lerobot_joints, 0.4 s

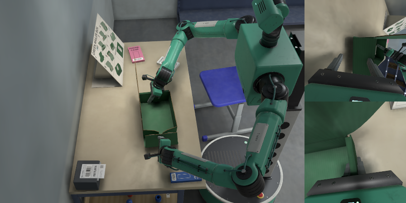R joints 62 37 -85 105 -138 75 -111, 605 -130 22, 42 3 -91, 7 -100 0, 13. L joints 78 64 -104 103 127 -33 7, 563 242 75, 20 -72 -66, -10 -69 72, 79. Torso joints 688. Base. Camera 593 1193 1441, 0 -68 -74, -100 3 -3
{"right_j1.pos": 62.3, "right_j2.pos": 36.7, "right_j3.pos": -85.0, "right_j4.pos": 105.2, "right_j5.pos": -137.9, "right_j6.pos": 74.6, "right_j7.pos": -110.8, "right_grip.pos": 12, "left_j1.pos": 77.9, "left_j2.pos": 64.4, "left_j3.pos": -104.4, "left_j4.pos": 103.2, "left_j5.pos": 127.0, "left_j6.pos": -32.8, "left_j7.pos": 7.0, "left_grip.pos": 71, "t1.pos": 687.6, "forward.pos": 0.0, "left.pos": 0.0, "turn_left.pos": 0.0}

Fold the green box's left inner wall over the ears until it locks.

{"right_j1.pos": 61.2, "right_j2.pos": 36.9, "right_j3.pos": -85.6, "right_j4.pos": 105.2, "right_j5.pos": -141.4, "right_j6.pos": 72.9, "right_j7.pos": -109.5, "right_grip.pos": 8, "left_j1.pos": 79.2, "left_j2.pos": 57.9, "left_j3.pos": -109.4, "left_j4.pos": 104.7, "left_j5.pos": 119.5, "left_j6.pos": -25.1, "left_j7.pos": 16.8, "left_grip.pos": 54, "t1.pos": 686.5, "forward.pos": 0.0, "left.pos": 0.0, "turn_left.pos": 0.0}
